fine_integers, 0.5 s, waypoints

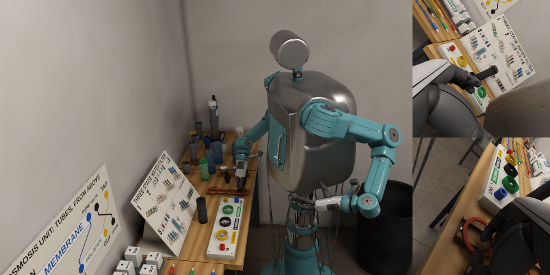R 237 -183 20, 0 0 -100, 51 86 0, 7, tips 18 31 106, 18 63 107, 6 43 74. L 63 203 218, 24 -97 3, -91 -22 34, 96, tips 15 12 123, 21 -106 124, 4 -106 125. Base. Camera 556 1287 1017, -10 -90 -42, -98 15 -9
23699,-18328,1987,-8250,-30291,29,707,1760,3123,10636,1777,6312,10733,636,4347,7407,6290,20281,21788,14678,-7778,11451,9600,1515,1199,12309,2122,-10565,12424,406,-10618,12530,0,0,0

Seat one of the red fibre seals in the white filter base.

23667,-18330,800,-8259,-30293,28,343,1760,3623,10636,1777,5912,10733,627,4373,7335,6287,20286,21791,14673,-7775,11452,9600,1514,1192,12311,2123,-10561,12426,406,-10614,12531,-5,2,0
